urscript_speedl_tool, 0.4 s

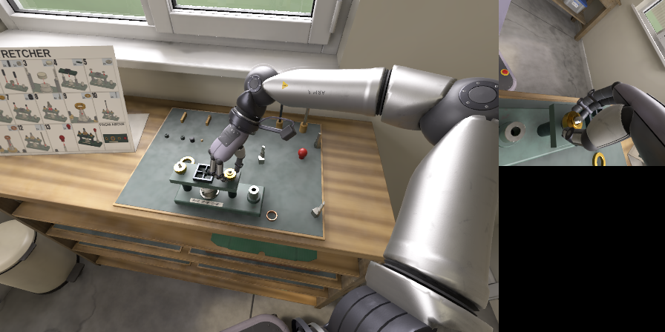R -44 421 318, 1 100 1, -81 2 -58, 21, tips 13 22 105, 20 56 105, 6 56 105, -9 36 47. Base. Head -20 51. Camera 1349, 0 78 63, 100 0 0

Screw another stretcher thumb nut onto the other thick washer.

speedl(in_tool([0.001, 0.002, -0.001, -0.01, 0.00, 0.90]), a=5)
rq_move(234)
set_thumb([0.000, 0.000, 0.000])
set_index([0.000, 0.000, 0.000])
set_middle([0.000, 0.000, 0.000])
set_ring([0.000, 0.000, 0.000])
set_base([0.000, 0.000, 0.000])
set_head([0.00, 0.00])
